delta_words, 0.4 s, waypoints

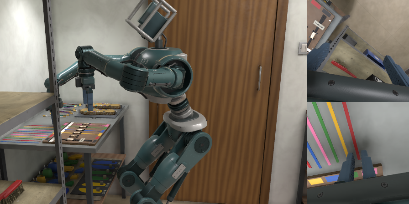R -536 554 1678, 0 100 0, 12 0 99, 15. L -270 351 1288, 0 100 0, 34 0 -94, 110. Base. Camera 582, 0 26 97, 100 0 0

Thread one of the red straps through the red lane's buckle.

R down 17 tipaway 0 L right 0 B500500500
